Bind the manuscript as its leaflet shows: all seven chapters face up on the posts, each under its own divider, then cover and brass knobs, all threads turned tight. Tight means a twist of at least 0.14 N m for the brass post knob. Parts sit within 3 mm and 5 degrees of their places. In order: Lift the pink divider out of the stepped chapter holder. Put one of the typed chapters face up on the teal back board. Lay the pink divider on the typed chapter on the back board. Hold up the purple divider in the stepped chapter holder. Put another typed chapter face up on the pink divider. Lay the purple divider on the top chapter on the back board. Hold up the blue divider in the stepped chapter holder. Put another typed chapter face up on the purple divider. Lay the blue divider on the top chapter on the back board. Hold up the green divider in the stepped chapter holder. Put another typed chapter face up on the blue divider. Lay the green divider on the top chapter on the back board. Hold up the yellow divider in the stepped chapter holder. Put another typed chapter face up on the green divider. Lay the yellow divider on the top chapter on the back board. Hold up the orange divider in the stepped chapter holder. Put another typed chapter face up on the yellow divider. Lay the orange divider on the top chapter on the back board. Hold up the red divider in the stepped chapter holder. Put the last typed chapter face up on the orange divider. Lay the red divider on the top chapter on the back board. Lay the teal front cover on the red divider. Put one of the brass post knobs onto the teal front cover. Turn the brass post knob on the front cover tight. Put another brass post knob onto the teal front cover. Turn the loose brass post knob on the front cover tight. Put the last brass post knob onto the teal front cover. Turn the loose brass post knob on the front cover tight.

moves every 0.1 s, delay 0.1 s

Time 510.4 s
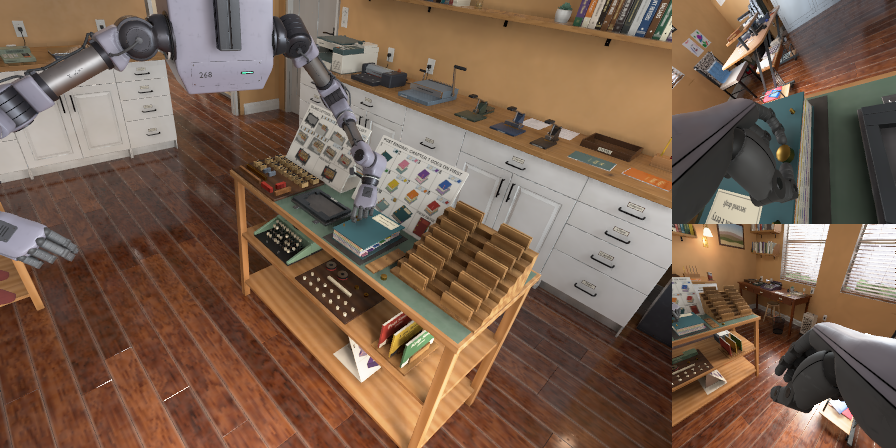C535 R370638410533585541590485459014t515532625i522562625m505561626r489540566l473537560e314588475 L540702556500600501519499598017t515475608i523432608m505456565r488458558l472460552e507611635

L499499501499453499500i500500501m500500506r500501505l500501504
L499500500499454499500r500501504l500501503
L499501500500453498500r500501503l500501502
L499501500501450498500m500500501
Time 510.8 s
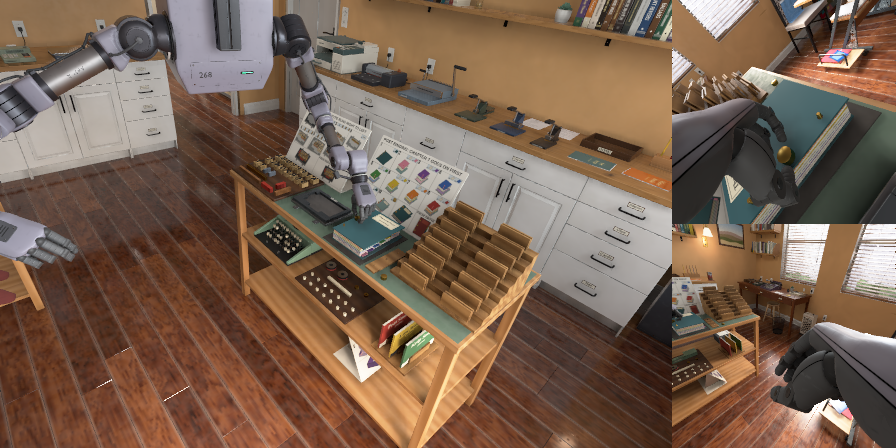C535 R369638410533585541590485459014t515532625i522562625m505561626r489540566l473537560e314588475 L539702556499600500462499592020t515478609i523429609m505457573r489459564l473461558e487617637

L499500500500445499500
L500500500500440499500
L500500500501438499500
L499500499501437499500t500498500i500503500
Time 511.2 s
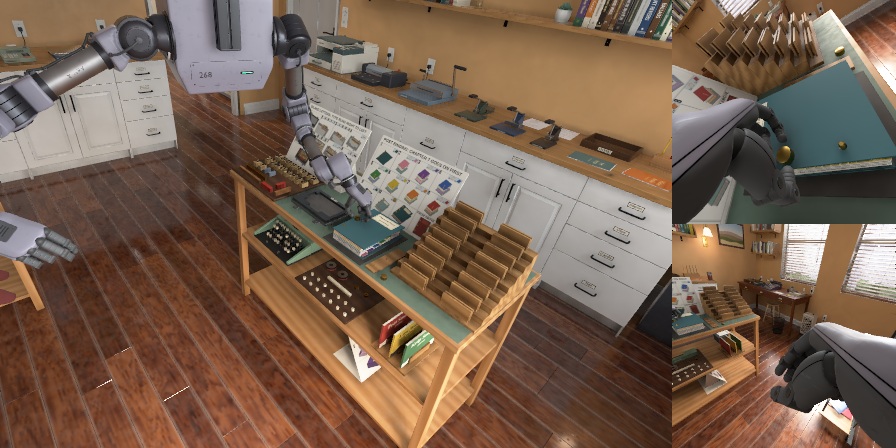C535 R369638410533585541590485459014t515532625i522562625m505561626r489540566l473537560e314588475 L539702557499600500405499532019t515477609i523430610m505457574r489460566l473462559e470626626

L499501499501437499500t501497499i500503499
L499501500502440499500t500500499i500501500
L499501499502448500500t500499500i500501500
L499501500502457500500t500496499i499506498m500500499r500500499l500500499
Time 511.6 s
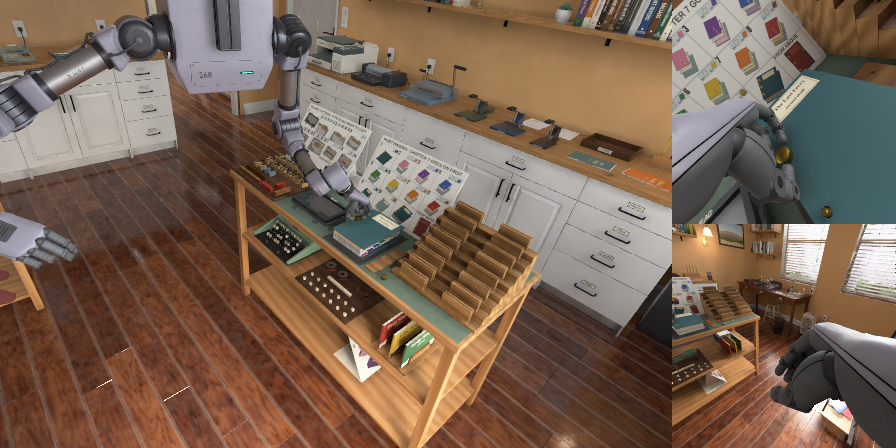C535 R369638409533585541590485459014t515532625i522562625m505561626r489540566l473537560e314588475 L539702556500600499415499447016t516475608i523432609m505457574r489460566l473462559e466636604

L499500500502469500500t500499500i500501500m500500501r500500501l500500501
L499500500501480501500t500498499i500503499m500499500r500499500l500500501
L500500500501489501500t500502501i500499501m500500501r500500501
Lt500498501i500503501
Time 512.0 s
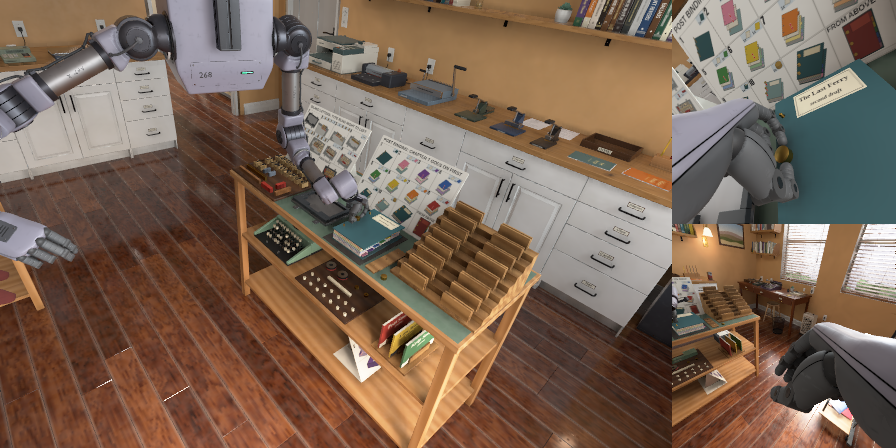C535 R369638409533585541590485460014t515532625i522562625m505561626r489540566l473537560e314588475 L538702556500600500449500414013t516474608i523435609m505457574r489460566l473462560e471638593

Lt500496501i500504501
Li500505500
Lt500496500i500501500
Lt501496498i500505498m500500499r500500499l500500499
